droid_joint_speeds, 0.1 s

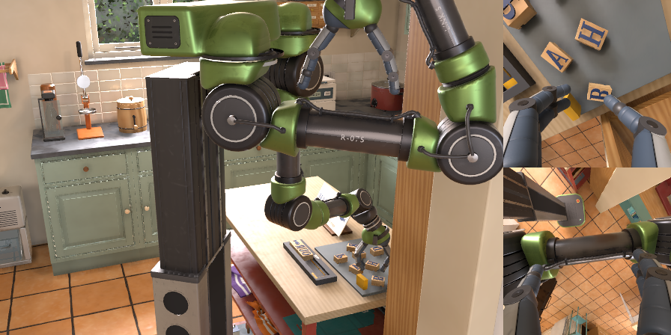R joints -1 78 129 -1 113 1, 263 -215 1634, 0 0 -100, 100 0 0, 126, tips 0 -75 146, 12 74 147, -12 74 147. L joints 60 -7 89 36 -66 109, 306 505 891, -3 0 -100, 100 -1 -3, 48, tips 0 33 145, 12 -32 146, -12 -32 147. Torso joints 834. Base. Camera 342 -1084 1791, -26 91 -33, 96 27 -1

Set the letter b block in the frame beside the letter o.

[0.00, 0.00, 0.00, 0.00, -0.01, 0.00, 0.00, 0.000, 0.000, 0.000, 0.000, 0.000, 0.000, 0.000, 0.000, 0.000, -0.05, 0.00, 0.01, -0.01, 0.02, 0.05, 0.62, 0.000, 0.000, 0.000, 0.000, 0.000, 0.000, 0.000, 0.000, 0.000, 0.000, 0.000, 0.000, 0.00]
